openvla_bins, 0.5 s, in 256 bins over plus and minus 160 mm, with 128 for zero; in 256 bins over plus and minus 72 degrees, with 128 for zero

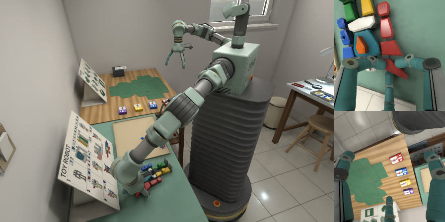R 79 -342 1357, 2 85 53, -55 45 -70, 142, tips 0 -82 147, 71 41 147, -71 41 147. L -122 342 831, 10 60 80, 78 45 -44, 21, tips 0 20 133, 13 -8 131, -17 -10 133. Base. Camera 748, -1 -84 -54

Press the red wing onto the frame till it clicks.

128 128 128 128 128 128 255 128 128 128 128 128 128 128 128 128 128 128 128 128 128 128 54 128 130 128 132 126 129 126 127 128 128 128 128
